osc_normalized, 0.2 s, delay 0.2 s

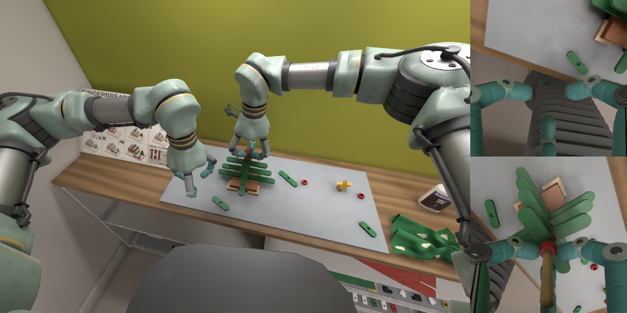R 515 7 151, 0 0 -100, 39 -92 0, 18, tips 0 -20 133, 15 9 133, -12 7 131. L 404 153 139, 0 0 -100, 68 -73 0, 42, tips 0 29 132, 24 -15 132, -25 -15 132. Base. Camera 107 10 566, 69 7 -72, 11 -99 0

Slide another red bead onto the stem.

[-0.006, 0.005, -0.007, 0.000, 0.000, 0.000, 0.79, 0.000, -0.010, 0.002, 0.005, 0.007, 0.007, 0.000, 0.000, 0.000, 0.000, 0.000, 0.000, 0.000, 0.000, 0.000, 0.42, 0.000, -0.010, 0.000, 0.000, 0.000, 0.000, 0.007, 0.006, 0.001, 0.000, 0.000, 0.000]
